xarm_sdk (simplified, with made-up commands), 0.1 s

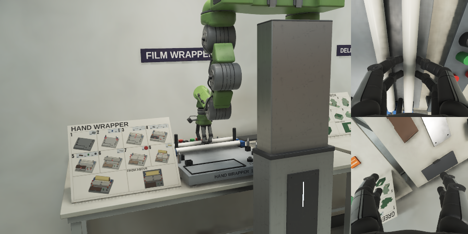R 498 -491 313, 0 0 -100, 56 83 0, 126, tips 18 -74 147, 18 74 147, -18 74 147, -18 -74 147. L 409 133 86, -1 0 -100, 100 0 -1, 22, tips 18 18 146, 18 -19 146, -18 -19 146, -18 19 145. Base. Camera -988 717 462, 94 -29 -15, -30 -95 -4
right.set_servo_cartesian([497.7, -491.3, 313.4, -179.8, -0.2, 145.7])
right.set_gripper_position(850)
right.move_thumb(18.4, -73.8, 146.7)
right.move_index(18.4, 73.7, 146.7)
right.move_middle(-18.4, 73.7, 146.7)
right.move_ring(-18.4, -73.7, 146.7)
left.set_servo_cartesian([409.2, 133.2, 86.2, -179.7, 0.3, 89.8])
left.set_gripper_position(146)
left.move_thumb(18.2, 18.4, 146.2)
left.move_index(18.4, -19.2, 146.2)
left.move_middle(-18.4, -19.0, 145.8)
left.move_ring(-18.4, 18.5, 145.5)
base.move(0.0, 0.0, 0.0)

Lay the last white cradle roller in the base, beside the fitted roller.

right.set_servo_cartesian([497.8, -491.2, 313.4, -179.8, -0.2, 145.7])
left.set_servo_cartesian([408.5, 133.4, 79.4, -179.8, 0.2, 89.8])
left.set_gripper_position(44)
left.move_thumb(18.2, -1.2, 137.6)
left.move_index(18.4, 9.3, 132.7)
left.move_middle(-18.4, 7.5, 133.8)
left.move_ring(-18.4, -6.1, 134.5)
base.move(0.1, -0.2, 0.0)
